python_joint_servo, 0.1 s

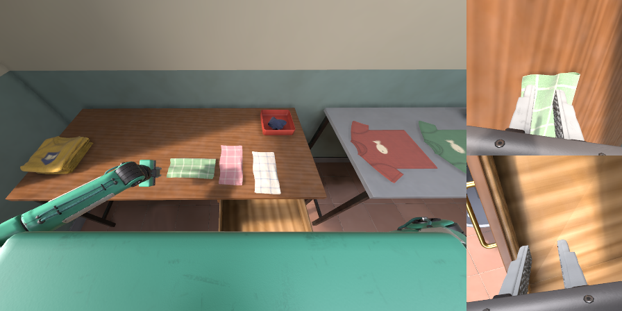R joints 26 50 -108 143 0 -92 11, 158 -179 841, 20 0 -98, 98 0 20, 31. L joints 10 62 -40 116 27 -57 -38, 506 366 865, 53 0 -85, 85 0 53, 22. Torso joints 757. Base. Head 0 54. Camera 126 1 1538, 58 0 -81, 0 -100 0
right.servo_j([0.446, 0.869, -1.877, 2.495, 0.001, -1.601, 0.198])
right.gripper.move(0.031)
left.servo_j([0.167, 1.089, -0.703, 2.031, 0.473, -0.993, -0.664])
left.gripper.move(0.022)
torso.move(0.757)
base.move(0.000, 0.000, 0.000)
head.move(0.001, 0.949)

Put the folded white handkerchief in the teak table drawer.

right.servo_j([0.545, 0.888, -1.792, 2.483, 0.199, -1.555, 0.141])
left.servo_j([0.165, 1.087, -0.704, 2.028, 0.470, -0.990, -0.663])
torso.move(0.758)
